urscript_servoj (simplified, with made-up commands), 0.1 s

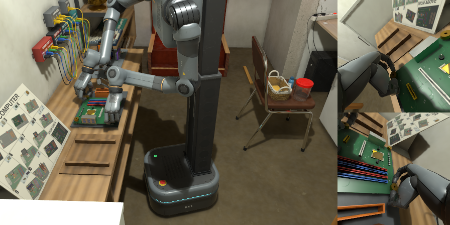R joints 50 52 -96 97 19 -21 54, 509 -81 29, 0 0 -100, 69 73 0, 9, tips 17 28 108, 25 63 109, 6 44 75, -13 40 66. L joints -9 6 -42 98 -36 -101 109, 388 152 31, 0 0 -100, -31 -95 0, 10, tips 17 -27 108, 25 -64 109, 6 -43 75, -13 -40 67. Torso joints 763. Base. Camera 365 1248 872, -18 -78 -60, -97 23 0
right: servoj([0.8660, 0.9071, -1.6671, 1.6962, 0.3379, -0.3695, 0.9466])
right: rq_move(232)
right: set_thumb([0.017, 0.028, 0.108])
right: set_index([0.025, 0.063, 0.109])
right: set_middle([0.006, 0.044, 0.075])
right: set_ring([-0.013, 0.040, 0.066])
left: servoj([-0.1539, 0.1123, -0.7295, 1.7077, -0.6203, -1.7558, 1.8998])
left: rq_move(228)
left: set_thumb([0.017, -0.027, 0.108])
left: set_index([0.025, -0.064, 0.109])
left: set_middle([0.006, -0.043, 0.075])
left: set_ring([-0.013, -0.040, 0.067])
set_torso([0.763])
set_base([0.000, 0.000, 0.0000])

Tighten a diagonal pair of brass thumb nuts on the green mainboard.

right: servoj([0.8657, 0.9078, -1.6668, 1.6971, 0.3374, -0.3697, 0.9467])
right: rq_move(255)
right: set_thumb([0.020, 0.045, 0.099])
right: set_index([0.024, 0.046, 0.098])
right: set_middle([0.006, 0.044, 0.072])
right: set_ring([-0.013, 0.040, 0.063])
left: servoj([-0.1545, 0.1126, -0.7298, 1.7087, -0.6207, -1.7562, 1.8998])
left: rq_move(255)
left: set_thumb([0.020, -0.045, 0.100])
left: set_index([0.024, -0.047, 0.100])
left: set_middle([0.006, -0.043, 0.072])
left: set_ring([-0.013, -0.040, 0.065])
set_base([0.000, 0.000, 0.0002])
